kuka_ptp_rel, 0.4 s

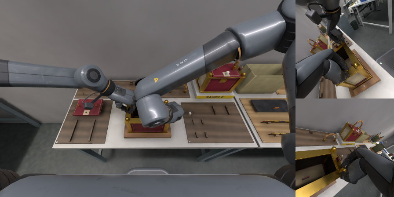R joints 103 41 -104 126 -103 94 -22, 351 -88 929, 0 -1 -100, 59 -81 1, 12, tips 17 33 123, 25 62 124, 6 61 124, -13 40 64. L joints 90 79 -114 120 -49 29 112, 393 87 927, 0 0 -100, 0 100 0, 0, tips 17 -37 123, 24 -52 124, 6 -53 124, -14 -43 56. Torso joints 662. Base. Head 0 55. Camera 121 0 1406, 57 0 -82, 0 -100 0

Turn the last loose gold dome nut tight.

R: PTP_REL {A1 -5.32, A2 -1.47, A3 2.05, A4 -13.20, A5 17.39, A6 5.04, A7 21.73}
R: GRIP(0.0)
R: SET_thumb({thumb_x 1.4, thumb_y 6.5, thumb_z -2.4})
R: SET_index({index_x -0.5, index_y -4.0, index_z -0.7})
R: SET_middle({middle_x 0.0, middle_y -2.9, middle_z -0.9})
R: SET_ring({ring_x -0.1, ring_y 0.1, ring_z -4.4})
L: PTP_REL {A1 0.20, A2 0.07, A3 -0.01, A4 0.10, A5 -0.03, A6 0.09, A7 0.17}
SET_torso({t1 -1.1})
